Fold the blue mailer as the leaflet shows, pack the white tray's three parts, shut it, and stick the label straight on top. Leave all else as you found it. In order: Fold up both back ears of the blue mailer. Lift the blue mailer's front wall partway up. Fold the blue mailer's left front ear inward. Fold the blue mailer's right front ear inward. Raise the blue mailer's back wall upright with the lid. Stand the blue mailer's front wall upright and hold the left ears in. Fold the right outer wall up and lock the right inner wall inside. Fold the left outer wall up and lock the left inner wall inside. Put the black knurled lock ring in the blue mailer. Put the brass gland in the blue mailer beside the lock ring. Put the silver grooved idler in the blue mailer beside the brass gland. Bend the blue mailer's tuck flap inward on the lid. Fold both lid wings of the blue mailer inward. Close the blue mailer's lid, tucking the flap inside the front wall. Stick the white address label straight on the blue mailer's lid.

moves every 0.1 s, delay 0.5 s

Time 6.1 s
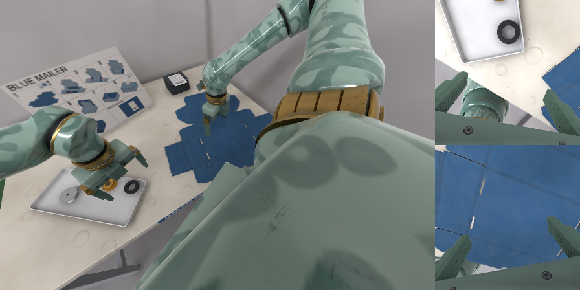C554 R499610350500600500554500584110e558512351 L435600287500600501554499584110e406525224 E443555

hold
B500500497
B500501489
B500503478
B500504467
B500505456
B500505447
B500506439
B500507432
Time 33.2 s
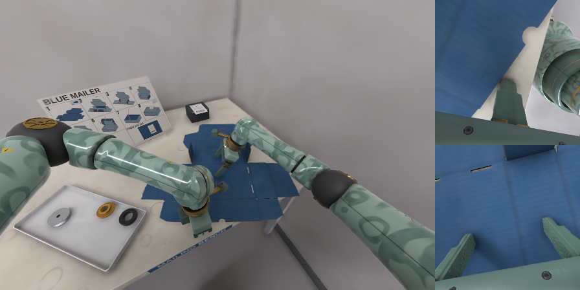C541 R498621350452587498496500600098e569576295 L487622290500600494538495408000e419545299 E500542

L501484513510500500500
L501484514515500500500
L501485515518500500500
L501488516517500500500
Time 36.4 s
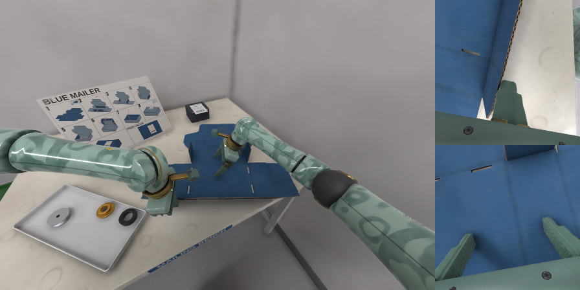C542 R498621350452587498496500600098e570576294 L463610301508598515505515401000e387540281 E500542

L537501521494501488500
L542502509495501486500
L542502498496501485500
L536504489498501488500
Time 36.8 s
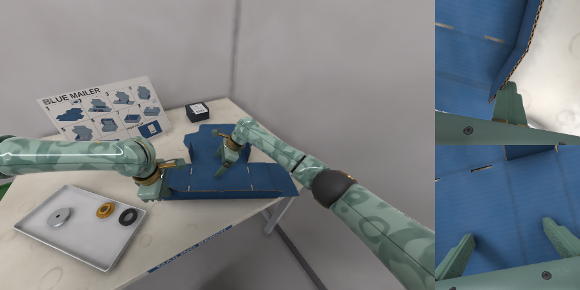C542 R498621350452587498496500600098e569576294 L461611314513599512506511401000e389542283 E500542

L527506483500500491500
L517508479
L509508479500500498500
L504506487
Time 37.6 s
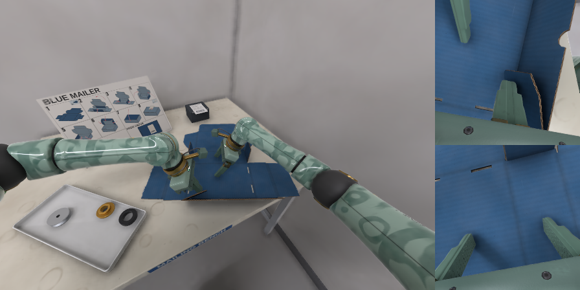C542 R498621350452587498496500600098e570576294 L486614313540592502504501400000e398551288 E500542

L515491533
L509494521
L503499508
hold
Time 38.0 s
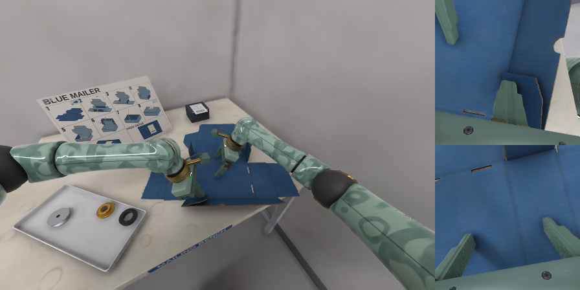C542 R498621350452588498496500600098e570576294 L488613315540592502504500400000e401551290 E500542

hold
hold
hold
L499501502
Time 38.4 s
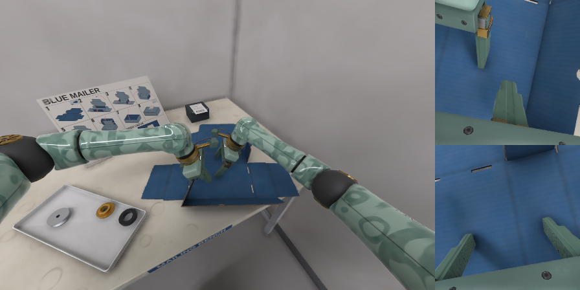C542 R498621350451587498496500600098e569576294 L493610325540592502504500400000e407550294 E500542

L499502503
hold
hold
hold
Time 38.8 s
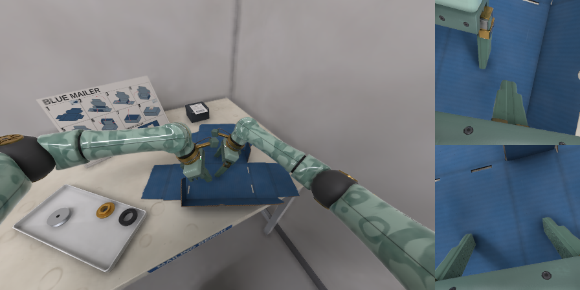C542 R498621350452587498496500600098e570576294 L493610325540592502504500400000e407550294 E500542

R506495497
R513476495499499497460 L500500501
R524464488500500495460
R534468477500500493460 L503499499500500500540
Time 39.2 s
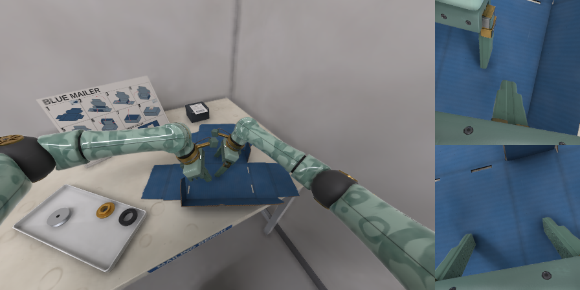C542 R498621350452587498496500600098e570576294 L493611326540592502504500400000e407551294 E500542

R540475471500500492460 L517505506500500501540
R542480470500499491460 L532510515500500502540
R543481469500499491479 L539514518500500502540e545504515
R543481468499500491500 L536515516501500502540
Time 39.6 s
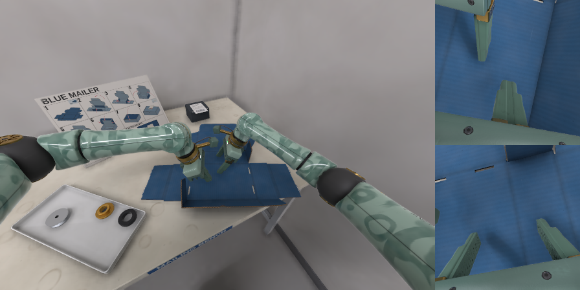C542 R504613346455589498496500600059e576572294 L493610325540592502504500400000e407550293 E500542

R542481467499500490500 L523516510501500502528
R541483465499500490500 L510518505
R536489461500500491500 L502519501
R531496456501500493500 L500518499
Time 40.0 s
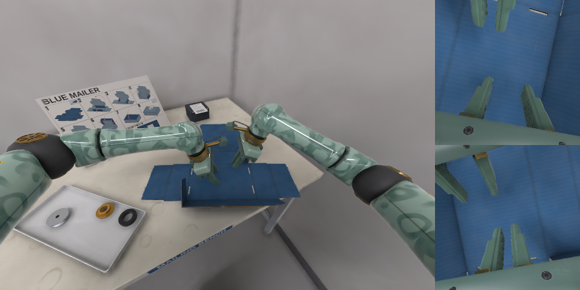C542 R520604334466594499496499600000e594567290 L504614330538592501504499400071e419552297 E500542

R527503453501500493500 L499516499
R524509453501500494500
R521518458502500494500
R518525467503500495500
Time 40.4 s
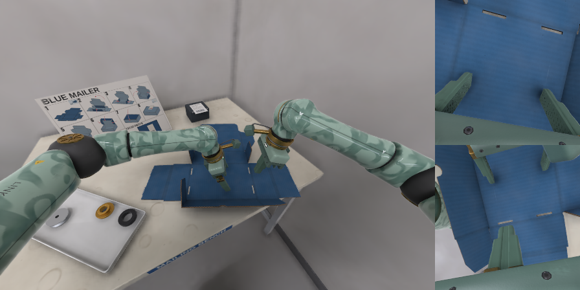C542 R537597320479598500496499600000e609559284 L510620334537593502504501400098e428555299 E500542

R511530492505500497500
R504530517505501499500
R500519535504501500500
R498507545503500501500
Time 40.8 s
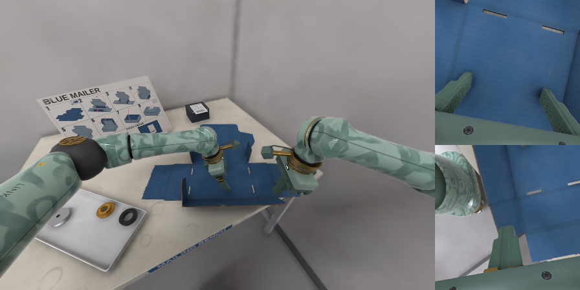C541 R547601301487599504496496600000e621557273 L510620335538593502504501400098e428556299 E500542

R490504549501500503500
R481504546498500505500
R471501535495499508500
R463499524493499512500
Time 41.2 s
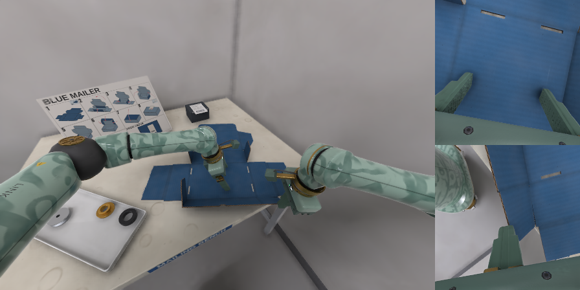C541 R550611304489599510497490599000e622563270 L509620336537593503505501400096e427556300 E500542

R458499511494499514500
R457500499495499515500e482518505
R462502488497499514500
R471504481499500510500
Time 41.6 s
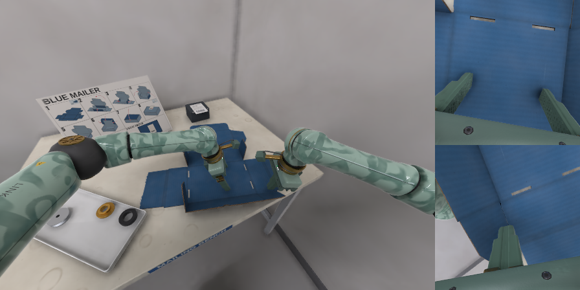C542 R543612321483598506497493600000e613565279 L510620335537593503505501400097e428556299 E500542

R483507478500500506500
R492508478
R497506486
R499501499500500500500
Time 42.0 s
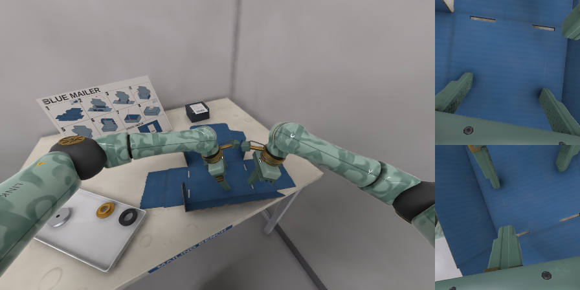C542 R526612321464593498496501600000e605572282 L510620335537593503505501400097e428556299 E500542

R500492518502501499500
R500484535504502498500
R501481546505502497500
R501483549505502497500
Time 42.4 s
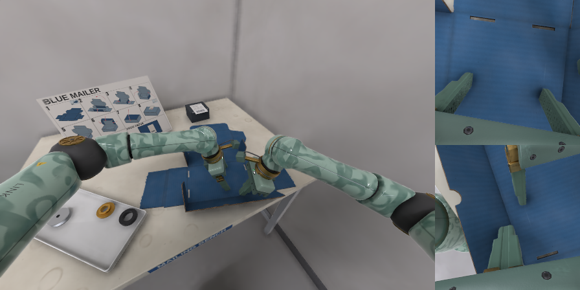C542 R521615312459591498496500600000e606576279 L510620335537593503505501400097e428556299 E500542

R502489553506502497500
R503496557507502497500
R503499560507502497500
R503500560507503497500
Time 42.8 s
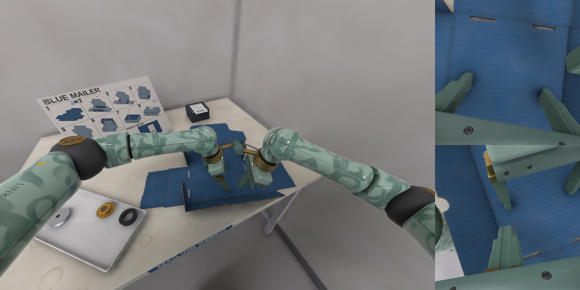C542 R521610324462592503498496600000e602572284 L510620335537593503505501400097e428556299 E500542

R503500560508503497500
R504500560508503496500
R508502558508502495500
R514506552508502493500
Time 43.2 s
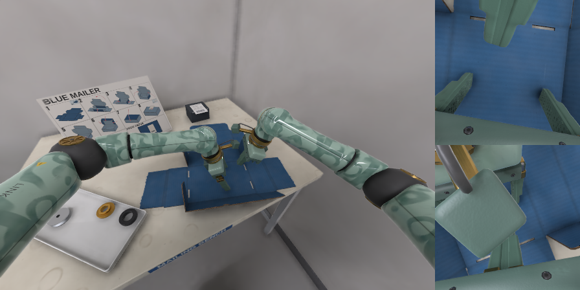C542 R521607347466593512500487599000e591568292 L510620335537593503505501400097e428556299 E500542

R525513536507502489500
R532518520506502487500
R526516510504501491500
hold
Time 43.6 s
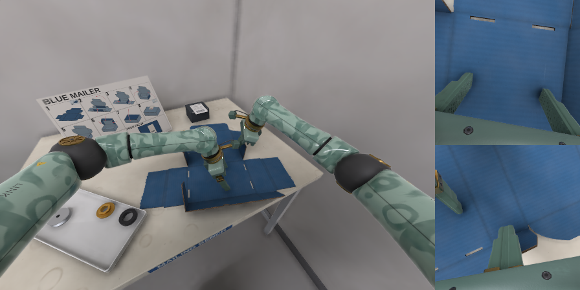C542 R522606372471593522502478597000e576563299 L510620335537593503505501400097e428556299 E500542

hold
hold
hold
hold
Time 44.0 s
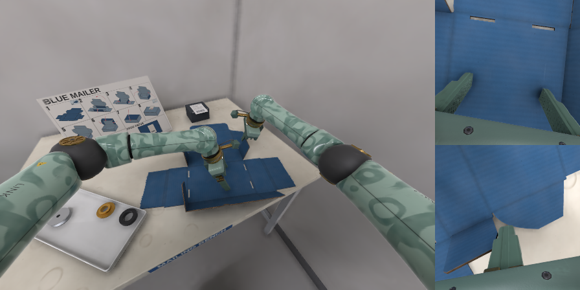C542 R532612382485594529500470596000e570561300 L510620335537593503505501400097e428556299 E500542

R501502502
R501503502
hold
hold
hold
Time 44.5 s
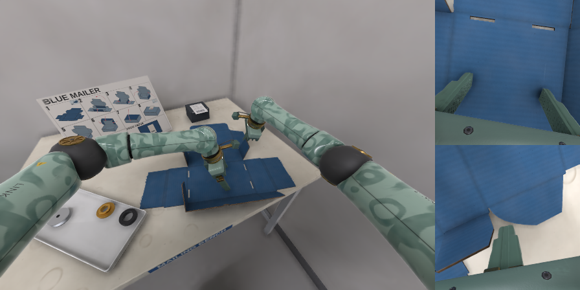C542 R533612382485594530500470595000e571561300 L510620335537593503505501400097e428556299 E500542

R507499490490495502500
R513496478480492504500
R509494475477500508500
R499494478479511510500
R488494483483515507500
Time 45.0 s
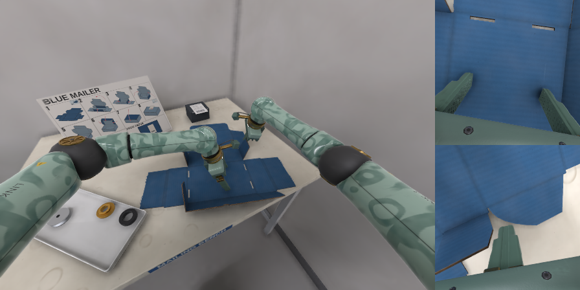C542 R533612382485594530500470595000e570561300 L510620335537593503505501400097e428556299 E500542

R478495486489512504500
R468501492499501504500 L501516496
R464507496507490505500
R466514497509486505500
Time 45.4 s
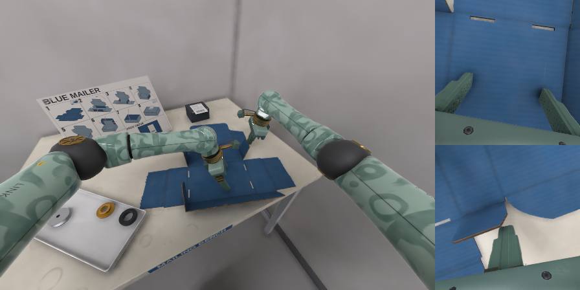C542 R536611374477597506500494600000e566556302 L510620335537593503505501400097e428556299 E500542

R471518496508487505500
R476521494506489505500
R480522494505490505500
R488521497501493503500
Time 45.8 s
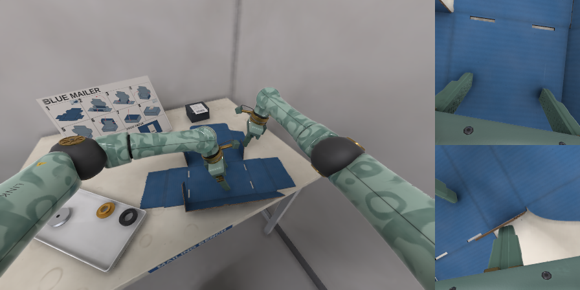C542 R525610369470595499509504600000e564559301 L510620335537593503505501400097e428556299 E500542

R496517499498497501500
R499514500
R499511500
R496495499500500500500
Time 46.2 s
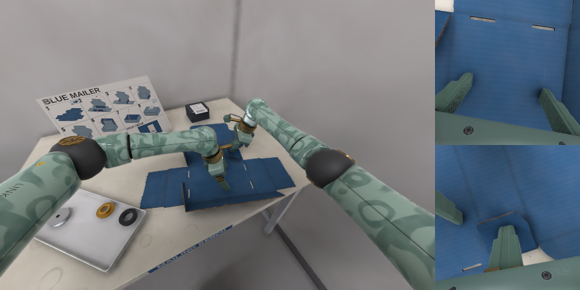C542 R514617366464593503491493599000e563566299 L510620335537593503505501400097e428556299 E500542

R493478497501501500500
R497465488501501499500e526497500
R506465477500500497500
R515475465498499496500
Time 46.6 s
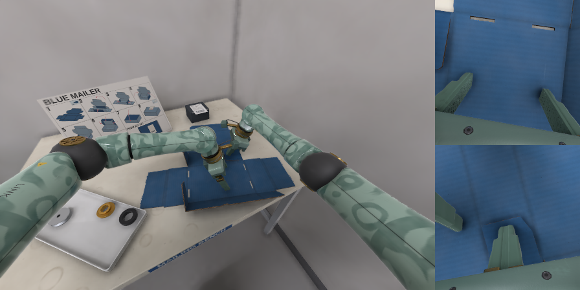C541 R512619366462592501486493599000e560566300 L510621336537593503505501400097e428556300 E500542

R521483457497499494500
R527488453497499493500
R530491453497499493500
R534494456498499494500
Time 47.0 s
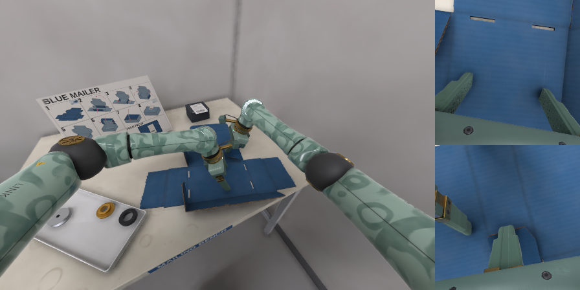C542 R511609362463593503487492599000e570565299 L510620335537593503505501400097e428556299 E500542

R537497458498499495500
R539499459499499495500
R540499460499500494500
R539499460499500494500
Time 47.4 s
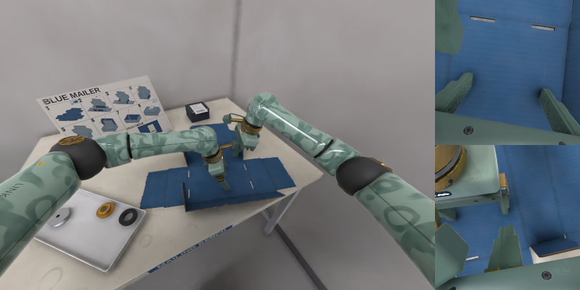C542 R520602344472596501485494599000e589566294 L510620335537593503505501400097e428556299 E500542

R538501459500500495500
R533506457501500495500
R526512457501500496500
R517521464502500497500
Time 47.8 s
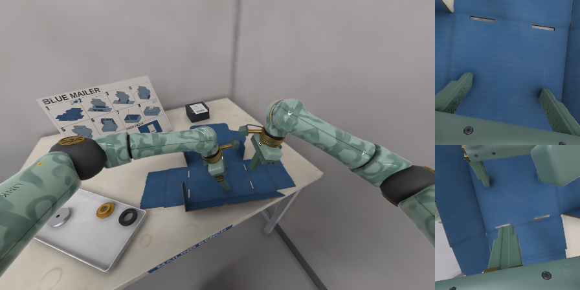C542 R535600326479598501484495599000e607563285 L510620335537593503505501400097e428556299 E500542

R510529476503501498500
R505531494502501499500
R501528509502500499500
R498517520
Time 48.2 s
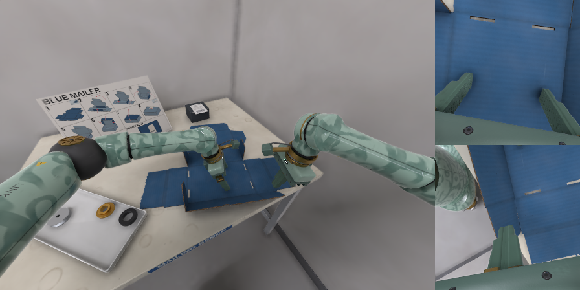C542 R550602305486599504484494599000e621561272 L510620335537593503505501400097e427556299 E500542

R496505528501500500500
R495495537e486505517
R494492542502500501500
R488496545500501502500
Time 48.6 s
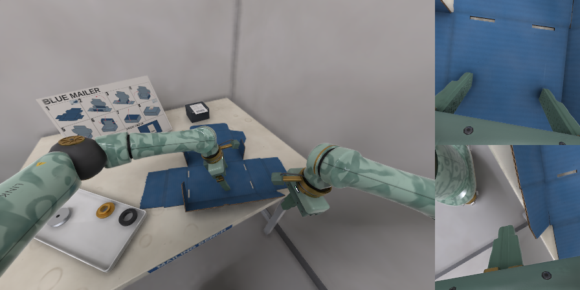C542 R553613300488599507485491598000e624566265 L510620335537593503505501400097e427556299 E500542

R481500542497500503500
R469502533494499507500
R460502522492499510500
R457501507491499513500
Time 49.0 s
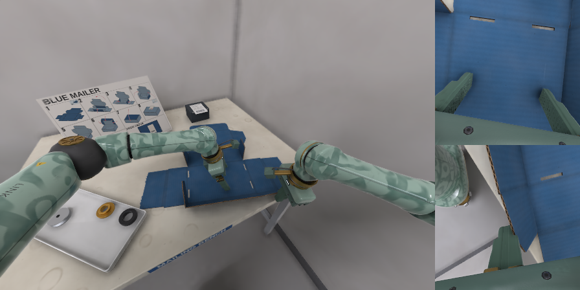C541 R551613313488599509484489598000e618568272 L510620336537593503505501400097e428556300 E500542

R456500495493499514500
R462502484495500513500
R471505477498500510500
R483508474499500506500e502517488
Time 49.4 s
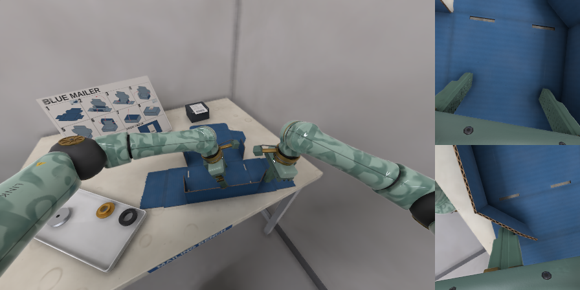C542 R541612327481598503484494599000e606570283 L510620335537593503505501400097e428556299 E500542

R491510474500500502500
R495511478500500499500
R495511481500500497500
R495508488
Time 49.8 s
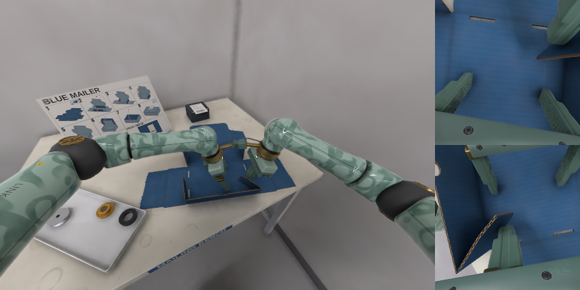C542 R524613323464593493484501599000e601575283 L510620335537593503505501400097e428556299 E500542

R496504497
R492495513499500502500
R488487527500500503500
R493482538501500502500
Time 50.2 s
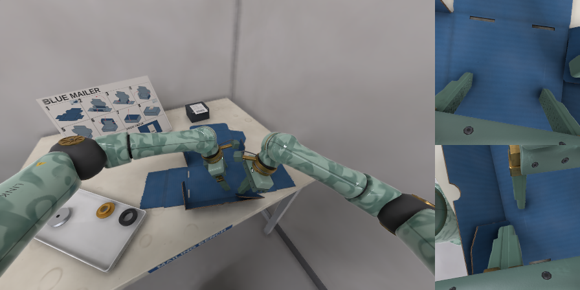C542 R520616314462592494484500599000e602579280 L510620335537593503505501400097e427556299 E500542

R501481542503501500500
R506483546505502499500
R507486549507503498500
R504492553508503498500
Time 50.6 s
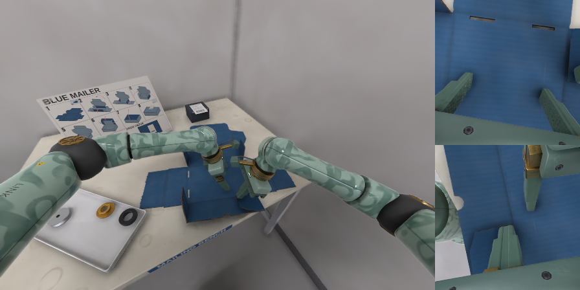C542 R517615316461592494484500599000e598578283 L510620335537593502505501400098e428556299 E500542

R500497556508503498500
R497500557507503498500
R496501557507502497500
R496501557508502497500
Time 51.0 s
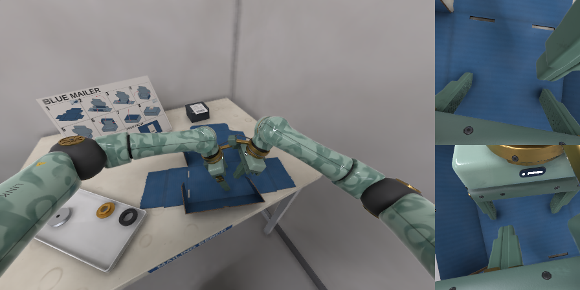C542 R517608332462592498485496599000e592572290 L510620335537593502505501400098e428556299 E500542

R497501556508503497500
R501503550508503496500
R506505543508502495500
R513508535508502494500
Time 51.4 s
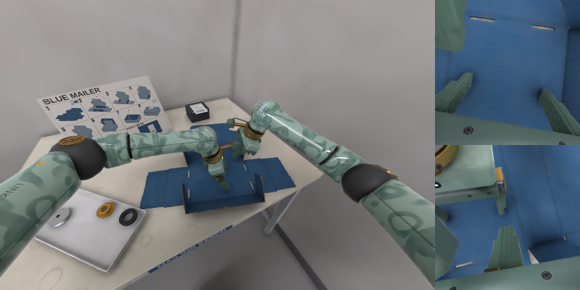C542 R516606358465593510489485598000e579567296 L510620335537593502505501400098e428556299 E500542

R524514526508502491500
R528517517507501489500
R518511509
R506504504
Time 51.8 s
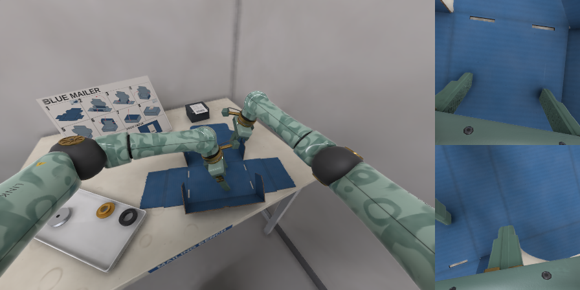C542 R516607377469593519490477597000e560558301 L510620335537593502505501400098e428556299 E500542

hold
hold
R502498492
R504495483
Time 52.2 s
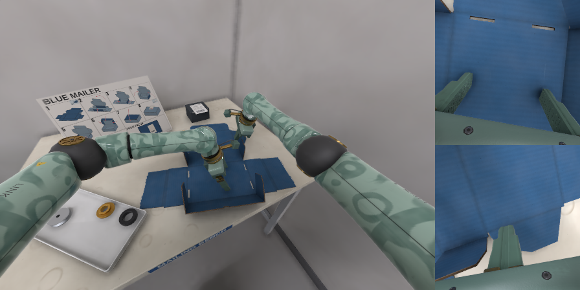C542 R524612386481594528489470595000e555556301 L510620335537593502505501400098e427556299 E500542

R506494477500501500500
R504492477
R503489476500500500500
R504488474500500500500
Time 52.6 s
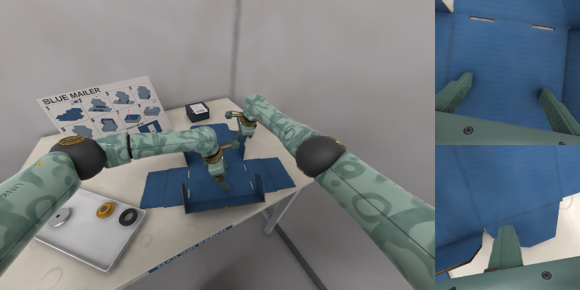C542 R524612386481594529489469594000e559558301 L510620335537593502505501400098e428556299 E500542

R504489472500500500500
R503491471500500500500
R503496470501500501500
R504501470503500501500
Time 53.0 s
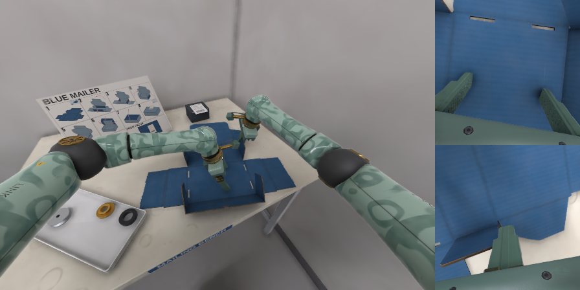C542 R526607376482593531490467594000e575564298 L510620334537593502504501400098e428556299 E500542

R505505471504500501500
R504509474504500501500
R504513479503501501500
R503514484502501500500 L500513500
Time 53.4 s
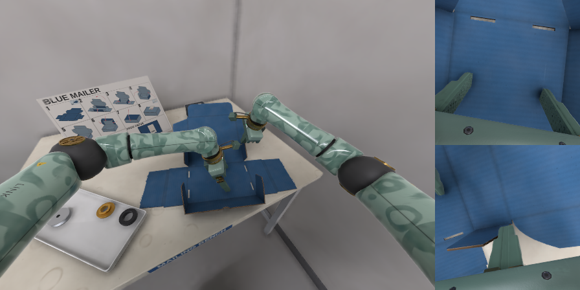C541 R528601366482592534490464593000e587567295 L510620334537593502503501400098e428556299 E500542

R502512491 L499495500500497501500
L497474499500494501479
R501508501499500500500 L490459497502482501500
L480460493503469503500
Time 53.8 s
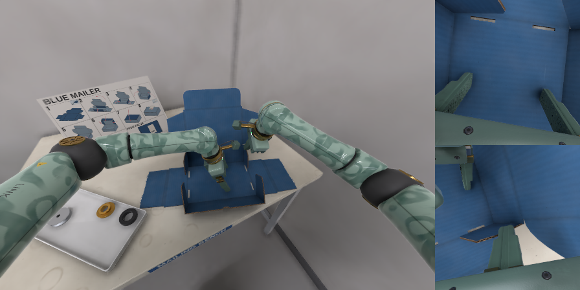C541 R529601354480589542492456589000e596571288 L510620334537593502503501400098e428556300 E500542

L475467492503462503500
R501507502 L473471492503461503500
L472473491503460503500
L471474489503460503500
